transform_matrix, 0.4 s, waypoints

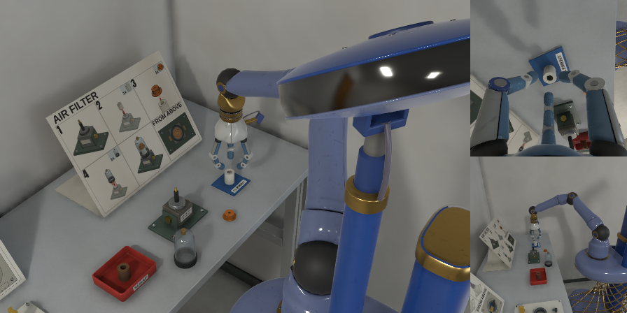R 505 -303 73, 0 2 -100, -61 80 1, 39, tips 0 -28 146, 24 13 146, -24 14 146. Base. Camera -275 736 1138, 46 -63 -63, -81 -59 0
matrix: -0.795 -0.606 0.001 0.505 -0.606 0.795 0.016 -0.303 -0.010 0.012 -1.000 0.073; gripper: 0.039; thumb: 0.000 -0.028 0.146; index: 0.024 0.013 0.146; middle: -0.024 0.014 0.146
base: 0.000 0.000 0.000

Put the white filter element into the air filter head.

matrix: -0.795 -0.606 0.002 0.505 -0.606 0.795 0.014 -0.297 -0.010 0.010 -1.000 0.032; gripper: 0.040
